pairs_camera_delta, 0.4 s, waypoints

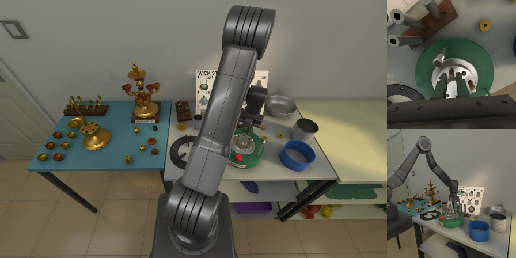R 268 12 897, 0 67 74, 87 36 -33, 18. Base. Head 0 48. Camera 1575, 0 -67 -75

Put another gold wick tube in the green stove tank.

position x=-52 y=-53 z=+5 rotation rx=+0.0 ry=+5.6 rz=+6.3 grip=+7 | base forward=+0 left=+0 turn_left=+0.0
